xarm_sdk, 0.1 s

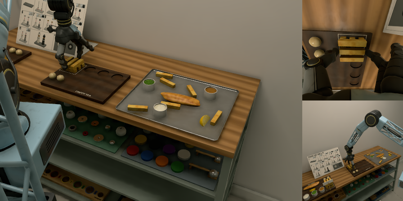R 789 84 921, 2 -1 -100, 93 -35 3, 79, tips 0 -53 176, 30 113 166, 0 49 178, -30 118 163. Camera -404 -405 1600, 80 8 -60, 10 -99 1
arm.set_servo_cartesian([788.7, 84.4, 921.3, 178.5, 0.3, 69.2])
arm.set_gripper_position(441)
arm.move_thumb(0.0, -53.4, 176.2)
arm.move_index(30.3, 113.1, 166.2)
arm.move_middle(0.0, 48.9, 178.3)
arm.move_ring(-30.3, 118.4, 162.6)

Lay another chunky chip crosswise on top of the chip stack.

arm.set_servo_cartesian([788.9, 84.6, 934.3, 178.5, 0.3, 69.2])
arm.set_gripper_position(479)
arm.move_thumb(0.0, -57.3, 176.2)
arm.move_index(30.3, 115.6, 164.7)
arm.move_middle(0.0, 52.2, 178.4)
arm.move_ring(-30.3, 119.1, 162.0)
